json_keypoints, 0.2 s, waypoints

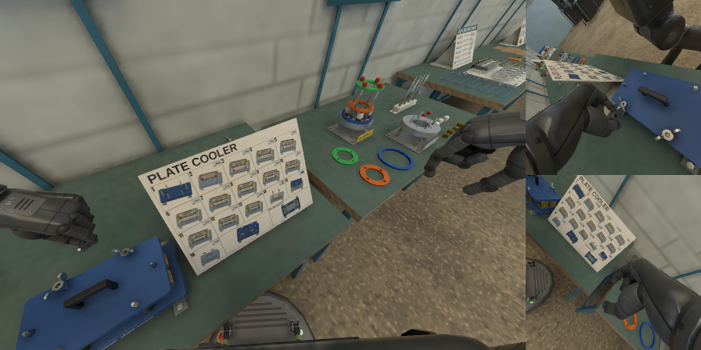R 270 -326 312, 0 0 -100, 70 72 0, 25, tips 15 19 124, 15 74 125, 6 43 74, -10 40 66, -22 39 60. L 251 362 172, 0 -1 -100, -5 100 -1, 4, tips 15 -34 124, 15 -61 126, 7 -45 63, -10 -43 56, -22 -42 50. Base. Head -3 46. Camera 95 0 535, 66 -3 -75, -5 -100 0
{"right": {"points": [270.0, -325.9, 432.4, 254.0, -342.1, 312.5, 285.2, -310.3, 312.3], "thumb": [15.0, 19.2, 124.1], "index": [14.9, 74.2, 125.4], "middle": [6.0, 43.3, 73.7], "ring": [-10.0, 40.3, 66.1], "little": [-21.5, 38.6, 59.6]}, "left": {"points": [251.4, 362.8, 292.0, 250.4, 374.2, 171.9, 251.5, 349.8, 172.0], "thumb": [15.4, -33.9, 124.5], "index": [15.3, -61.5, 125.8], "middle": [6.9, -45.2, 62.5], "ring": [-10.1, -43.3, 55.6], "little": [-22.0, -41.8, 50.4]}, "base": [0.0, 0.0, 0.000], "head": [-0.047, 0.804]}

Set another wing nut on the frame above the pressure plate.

{"right": {"points": [263.9, -328.4, 433.2, 248.6, -344.2, 313.1, 279.4, -312.8, 313.2], "thumb": [15.1, 19.3, 124.1], "index": [14.8, 73.8, 125.4], "middle": [6.0, 43.5, 74.0], "ring": [-10.0, 40.3, 66.2], "little": [-21.2, 38.6, 59.7]}, "left": {"points": [245.7, 360.6, 294.0, 245.5, 370.0, 174.0, 246.4, 350.1, 174.1], "thumb": [16.2, -45.5, 121.0], "index": [17.4, -49.5, 122.6], "middle": [6.8, -44.6, 62.7], "ring": [-10.2, -43.5, 55.5], "little": [-21.3, -41.0, 51.1]}, "base": [-31.8, -16.2, 0.093]}
